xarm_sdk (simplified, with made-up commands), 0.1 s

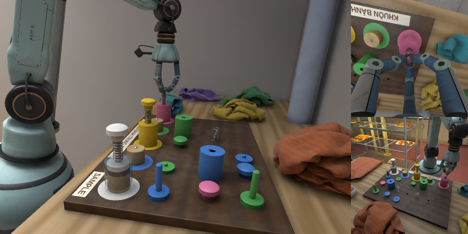R 350 122 139, 0 0 -100, 50 87 0, 14, tips 0 -15 146, 14 7 146, -12 7 146. Base. Camera 368 -687 297, 3 95 -31, 100 -2 4
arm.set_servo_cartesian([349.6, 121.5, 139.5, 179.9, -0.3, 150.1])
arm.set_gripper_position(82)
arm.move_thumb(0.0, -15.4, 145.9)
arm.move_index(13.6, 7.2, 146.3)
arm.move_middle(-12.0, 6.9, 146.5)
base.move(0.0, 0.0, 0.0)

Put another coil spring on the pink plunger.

arm.set_servo_cartesian([349.7, 121.6, 124.8, 179.9, -0.3, 150.1])
arm.set_gripper_position(0)
arm.move_thumb(0.0, -8.0, 142.9)
arm.move_index(3.5, 0.7, 141.1)
arm.move_middle(-1.8, 1.5, 140.5)
base.move(-0.1, 0.0, 0.0)
